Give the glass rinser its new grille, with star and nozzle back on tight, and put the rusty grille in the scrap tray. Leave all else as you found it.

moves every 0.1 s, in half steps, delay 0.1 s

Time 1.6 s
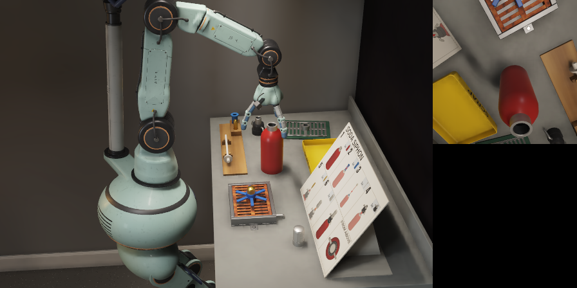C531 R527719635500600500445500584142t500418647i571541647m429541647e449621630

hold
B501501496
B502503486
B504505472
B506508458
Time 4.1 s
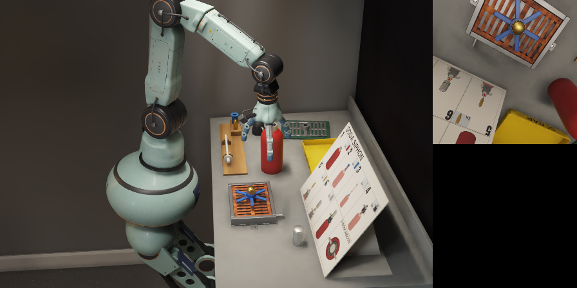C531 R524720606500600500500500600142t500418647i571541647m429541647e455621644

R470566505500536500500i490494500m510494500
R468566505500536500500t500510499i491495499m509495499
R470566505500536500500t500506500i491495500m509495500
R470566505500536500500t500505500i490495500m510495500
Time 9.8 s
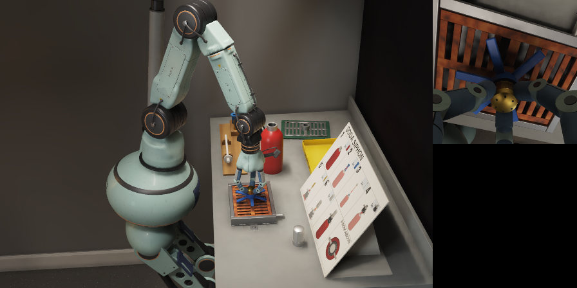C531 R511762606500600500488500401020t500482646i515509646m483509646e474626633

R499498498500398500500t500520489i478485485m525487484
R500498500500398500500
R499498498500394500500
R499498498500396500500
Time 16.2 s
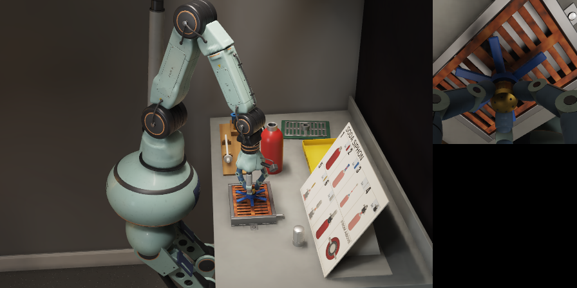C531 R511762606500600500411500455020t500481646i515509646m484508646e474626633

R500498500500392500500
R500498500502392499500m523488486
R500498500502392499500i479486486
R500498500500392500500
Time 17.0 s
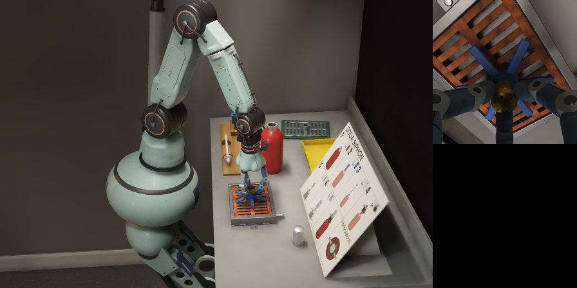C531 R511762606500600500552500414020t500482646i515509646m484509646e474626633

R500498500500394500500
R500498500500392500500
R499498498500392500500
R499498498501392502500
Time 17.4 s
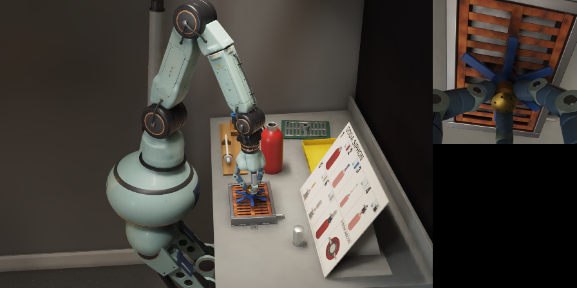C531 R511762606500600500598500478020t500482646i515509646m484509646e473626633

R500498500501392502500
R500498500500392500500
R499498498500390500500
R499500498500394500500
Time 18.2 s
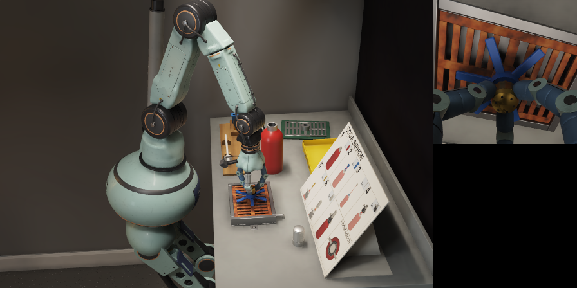C531 R511762606500600500525500597020t500482646i515509646m484509646e473626633

R500500500500392500500t500505498i494496497m506497497
R500500500500398500500t500499500i501501500m499501500
R500500500500440500500t500497500i503501500m498502500
R500500500500478500500t500495500i504502500m496502500
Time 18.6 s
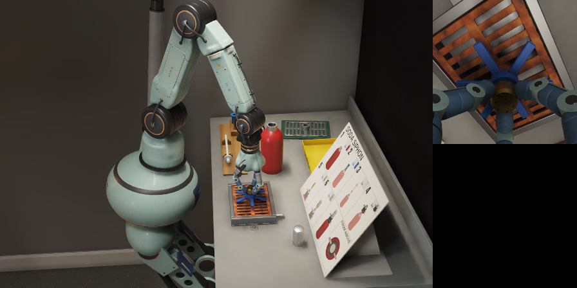C531 R511762606500600500443500582023t500480646i517510646m483510646e473626633

Rt500494500i506503500m495503500
hold
hold
R500498500
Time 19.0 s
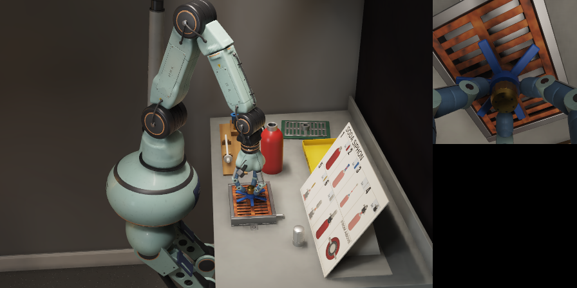C531 R511762606500600500439500580035t500474646i522513646m478513646e473626633

R500498500500508500500
R500498500500546500500
R500500500500588500500
R500500500500606500500
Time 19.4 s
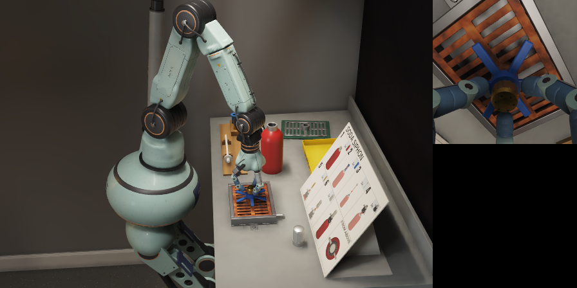C531 R511761606500600500460500592036t500474646i523513646m477513646e473626633

R500500500500608500500
R500500500500608500500
R500500500500608500500
R500500500500608500500
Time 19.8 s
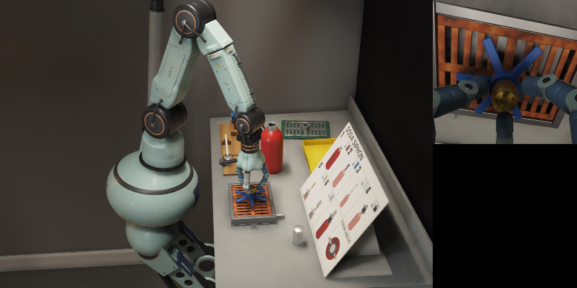C531 R511761606500600500540500592036t500474646i523513646m477513646e473626633

R500500500500610500500
R500500500500610500500
R500500500500610500500
R500500500500606500500
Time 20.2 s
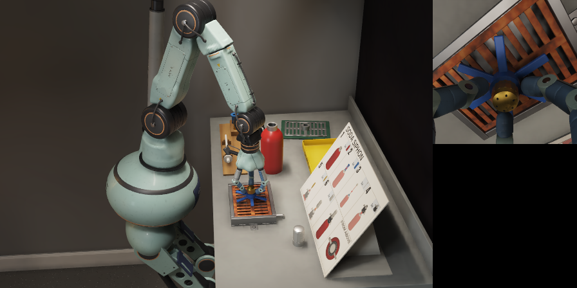C531 R511761606500600500594500533036t500474646i523513646m477513646e473626633

R500500500500608500500
R500500500500610500500
R500500500500608500500
R500500500500608500500
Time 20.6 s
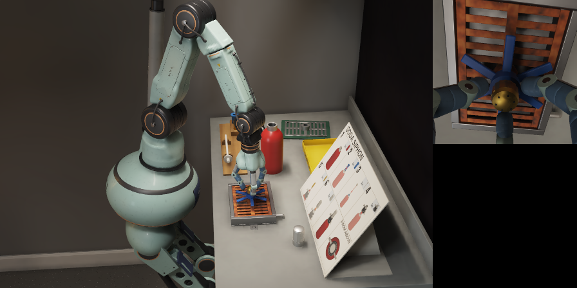C531 R511761606500600500588500453036t500474646i523513646m477513646e473626633

R500500500500608500500
R500500500500606500500
R500500500500608500500
R500500500500608500500
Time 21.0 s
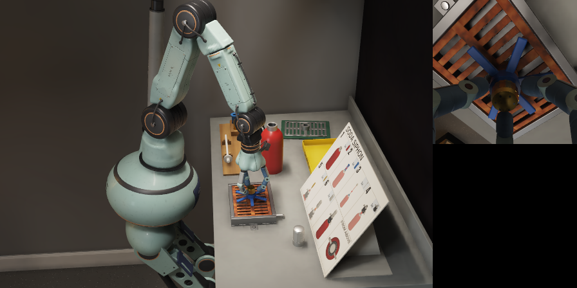C531 R511761606500600500525500403036t500474646i523513646m477513646e473626633

R500500500500606500500
R500500500500606500500
R500500500500610500500
R500500500500608500500
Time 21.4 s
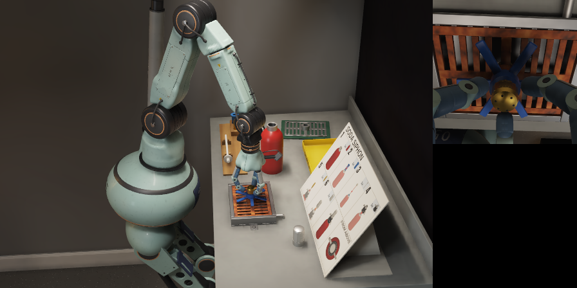C531 R511761606500600500447500415036t500474646i523513646m477513646e473626633

R500500500498610501500
R500500500498608501500
R500500500500608500500t500504500i496498500m504498500
R500500500500610500500
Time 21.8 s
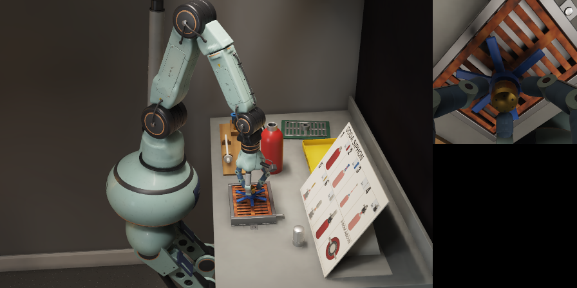C531 R511761606500600500402500481036t500474646i523513646m477513646e473626633

R500500500500602500500i496498500
R500500500500562500500t500504500i496497500m504498500
Ri496497500m504498500
R500500500498504501500t500504500i496497500m504498500
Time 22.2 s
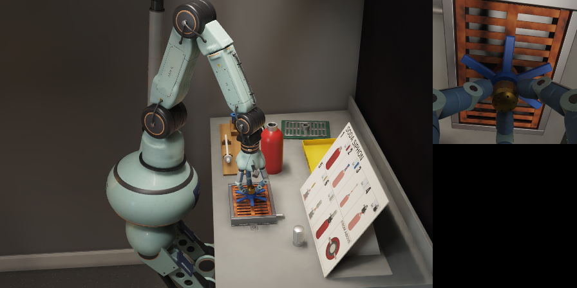C531 R511761606500600500408500539026t500479646i518510647m482511646e473626633

Rt500499500i496498500m499500500
Rt500506498i492495496m509495496
R500500500500492500500t500512495i484491491m516490491
R500500500500454500500t500514494i483491490m518490490
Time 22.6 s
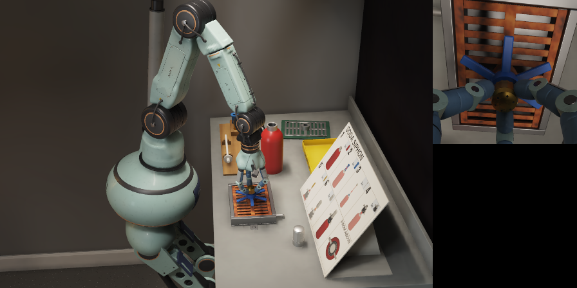C531 R511761606500600500408500539022t500480646i516509647m483510646e473626633

R500500500502412499500t500512494
R500498500502394499500
R500498500500390500500t500514493i482489489m519490489
R500498500500392500500t500515492i480488487m521489487
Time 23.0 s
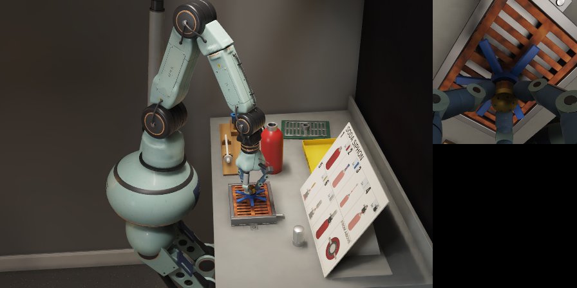C531 R511761606500600500403500476021t500481646i515509646m483509646e473626633

R500498500500392500500t500517491i478487485m523488485
R500498500500392500500
R500498500500390500500i479487486m523488486
R500498500502390499500
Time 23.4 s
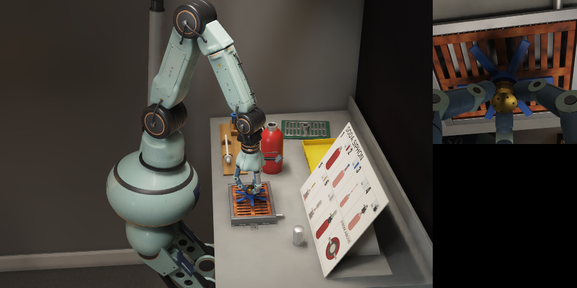C531 R511761606500600500443500418020t500482646i515509646m484509646e473626633

R498498501502392499500
R498498501500392500500
R500498500500390500500
R500498500500390500500
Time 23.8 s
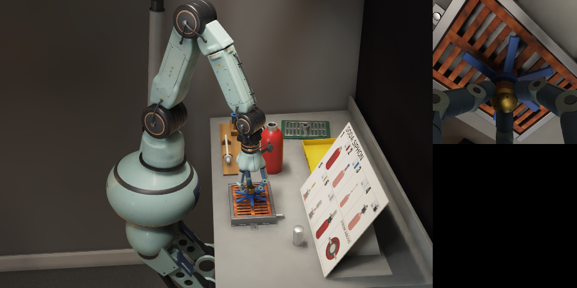C531 R511761606500600500533500405020t500482646i515509646m484509646e473626633

R498498501500392500500
R498498501500392500500
R500498500500394500500
R499498498500390500500
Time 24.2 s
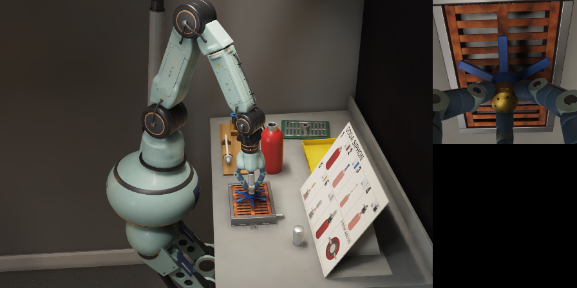C531 R511761606500600500591500460020t500482645i515509646m484509646e473626633

R499498498500392500500
R500498500500390500500
R500498500500392500500
R499498498500390500500
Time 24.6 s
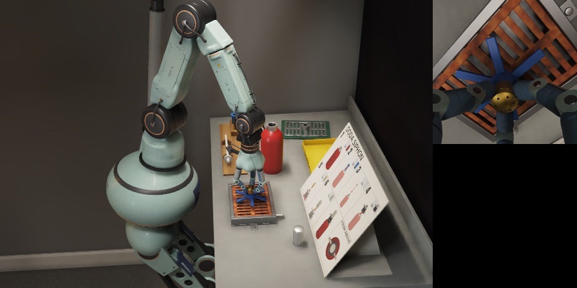C531 R511761606500600500592500539020t500482645i515509646m484509646e473626633

R499498498500390500500
R500498500500392500500
R500500500500390500500
R500500500500390500500
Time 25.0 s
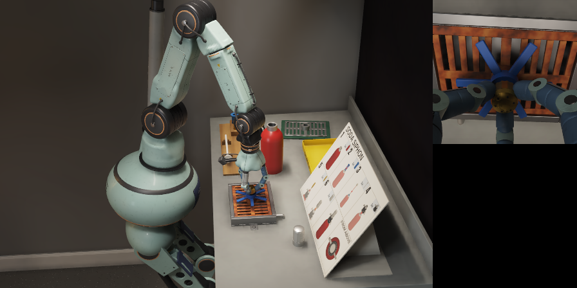C531 R511761606500600500533500594020t500482645i515509646m484509646e473626633

R500498500500392500500t500513494i483490490m517490491
R500498500500392500500t500504498i494496497m506497497
R500500500500398500500t500499500i501500500m499501500
R500500500500436500500t500497500i503501500m498502500
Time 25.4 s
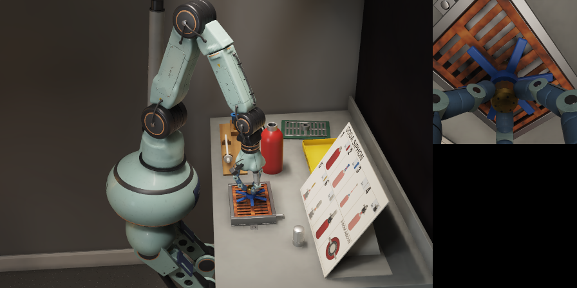C531 R511761606500600500453500589022t500481646i516509646m483509646e473626633

Rt500496500i504502500m496502500
hold
Ri503502500
Rt500498500i503502500m498501500
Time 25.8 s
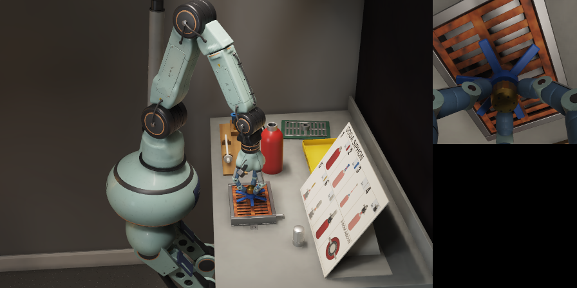C531 R511761606500600500438500579030t500477646i520511646m480511646e473626633

Rm498501500
R500498500500506500500t500498501
R500498500500544500500
R500498500498586501500
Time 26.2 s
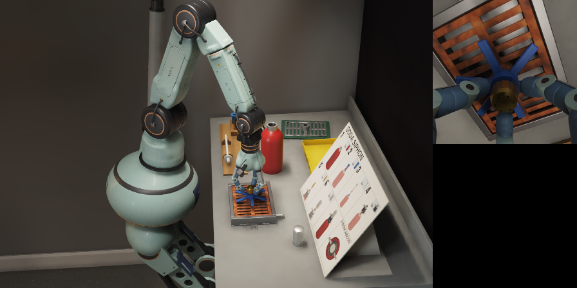C531 R511761606500600500440500580034t500475646i522513646m478512646e473626633

R500500500498606501500
R500500500500610500500
R500500500500610500500
R500500500500606500500
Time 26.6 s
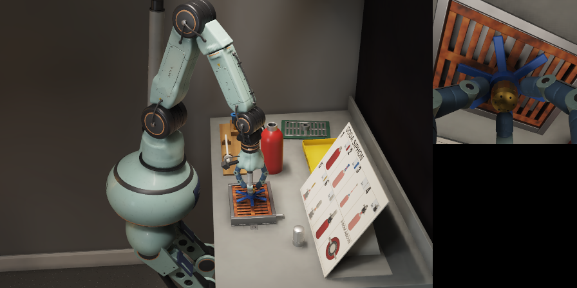C531 R511761606500600500519500598035t500474647i522513646m478512646e473626633

R500500500500608500500
R500500500500610500500
R502500499500608500500
R500500500500610500500
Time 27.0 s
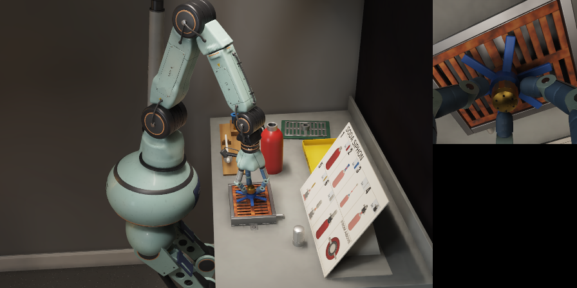C531 R511761606500600500585500553035t500474647i522513646m478512646e473626633

R500500500500608500500
R500500500500606500500
R500500500500608500500
R500500500500608500500
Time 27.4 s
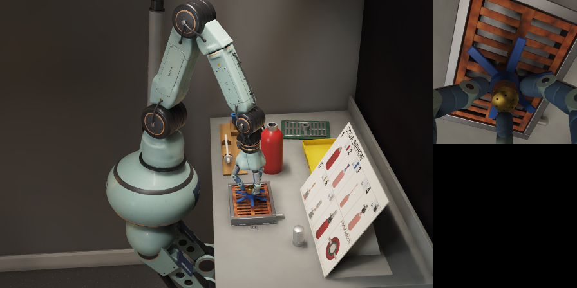C531 R511761606500600500596500473035t500474647i522513646m478512646e473626633

R500500500500606500500
R500500500500608500500
R500500500500610500500
R500500500500608500500
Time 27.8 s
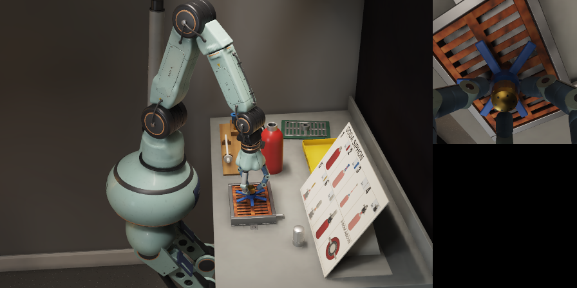C531 R511761606500600500546500411035t500474647i522513646m478512646e473626633

R500500500500608500500
R500500500500608500500
R500500500500608500500
R500500500500608500500
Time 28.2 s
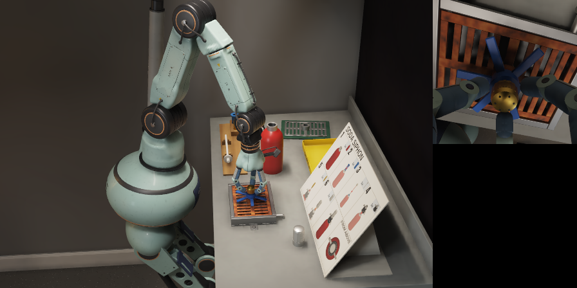C531 R511761606500600500466500406035t500474647i522513646m478512646e473626633

R500500500500606500500
R500500500500608500500
R500500500498610501500
R500500500498608501500t500505500i496498500m503498500
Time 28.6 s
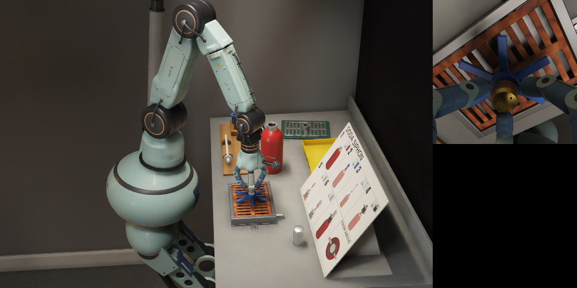C531 R511761606500600500408500462035t500474647i522513646m478512646e473626633

R500500500500608500500
R500500500500600500500t500505500m504498500
R500500500500562500500t500505500i496498500m504498500
R500500500500522500500t500505500i496498500
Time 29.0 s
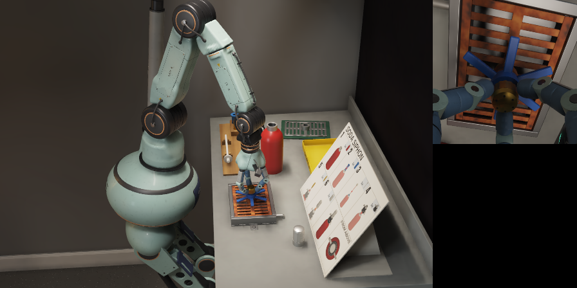C531 R511761606500600500406500535027t500480647i519511646m481511646e473626633

Rt500501500i496498500m504498500
Rt500504498i496498498m504498498
R500500500500492500500t500511494i487493493m513492493
R500500500500454500500t500519490i479488487m521488487
